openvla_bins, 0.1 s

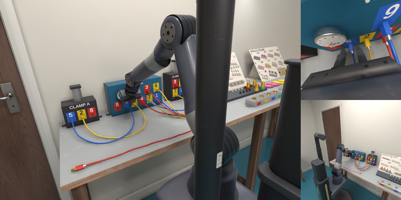R -130 24 969, -25 56 79, 88 -21 43, 32. Base. Camera 398, -7 -94 -33

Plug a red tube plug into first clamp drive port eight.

126 120 111 127 119 125 73 128 128 128
